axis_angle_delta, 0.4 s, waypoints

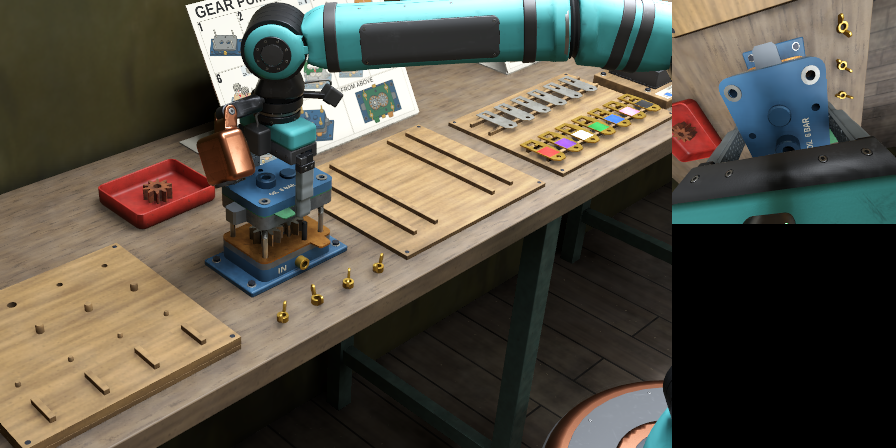R 715 -214 111, 0 0 -100, -49 87 0, 98. Camera 937 951 795, -22 -82 -53, -97 24 3

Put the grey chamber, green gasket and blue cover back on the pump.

position: 0.1 0.0 -0.9; rotation: 0.50 0.21 -0.84 0.1; gripper: 8.8
